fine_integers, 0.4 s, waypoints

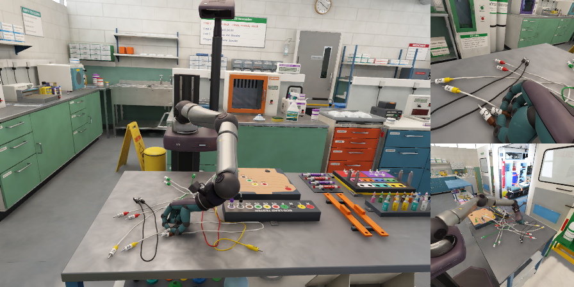R 696 -24 -3, 34 -41 -85, -73 -68 3, 0, tips 18 35 106, 20 56 107, 7 45 63, -10 42 56, -22 41 51. Base. Camera 1384 43 506, -95 9 -30, 7 100 5
69608,-2420,-320,25742,-11042,7182,34,1778,3496,10562,1990,5600,10744,667,4459,6263,-985,4250,5586,-2203,4144,5063,0,0,0

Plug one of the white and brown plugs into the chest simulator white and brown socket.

69605,-2445,-502,25738,-11055,7174,0,1872,4338,10134,2065,4717,10298,669,4468,6265,-999,4194,5631,-2139,4065,5118,1,-6,0
